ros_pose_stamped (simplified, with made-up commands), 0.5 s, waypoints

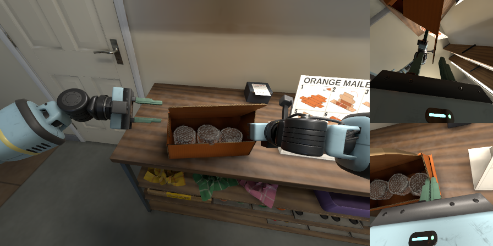R 557 -223 949, 74 5 -67, 5 -100 -2, 2. L 522 94 1047, 12 -98 -16, 71 -3 70, 40. Base. Camera 195 3 1318, 72 3 -69, 4 -100 0
right_pose: {position: {x: 0.5572, y: -0.2234, z: 0.9489}, orientation: {x: -0.913, y: -0.021, z: -0.407, w: 0.019}}
right_gripper: {position: 0.0018}
left_pose: {position: {x: 0.5218, y: 0.0936, z: 1.0468}, orientation: {x: 0.687, y: 0.332, z: -0.212, w: 0.611}}
left_gripper: {position: 0.0398}
base: {forward: 0.0000, left: 0.0000, turn_left: 0.000}

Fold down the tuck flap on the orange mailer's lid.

right_pose: {position: {x: 0.5574, y: -0.2242, z: 0.9459}, orientation: {x: -0.916, y: -0.022, z: -0.400, w: 0.014}}
right_gripper: {position: 0.0000}
left_pose: {position: {x: 0.5301, y: 0.0452, z: 1.0540}, orientation: {x: 0.628, y: 0.343, z: -0.263, w: 0.647}}
left_gripper: {position: 0.0000}
base: {forward: 0.0000, left: -0.0002, turn_left: 0.000}
